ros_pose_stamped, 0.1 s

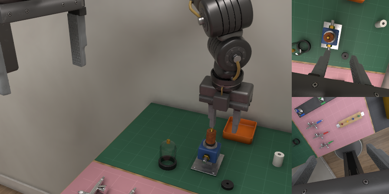R 457 30 403, 0 0 -100, 0 -100 0, 110. L 556 438 155, -2 19 -98, 99 16 1, 44. Camera 797 -192 553, -54 71 -45, 79 61 0
right_pose: {position: {x: 0.4567, y: 0.0301, z: 0.4031}, orientation: {x: -1.000, y: 0.000, z: 0.001, w: 0.000}}
right_gripper: {position: 0.1100}
left_pose: {position: {x: 0.5556, y: 0.4378, z: 0.1548}, orientation: {x: -0.644, y: -0.759, z: -0.067, w: 0.070}}
left_gripper: {position: 0.0438}

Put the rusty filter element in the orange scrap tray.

right_pose: {position: {x: 0.4558, y: 0.0311, z: 0.4035}, orientation: {x: -1.000, y: 0.000, z: 0.000, w: 0.000}}
left_pose: {position: {x: 0.5218, y: 0.4600, z: 0.1543}, orientation: {x: -0.789, y: -0.597, z: -0.118, w: 0.085}}
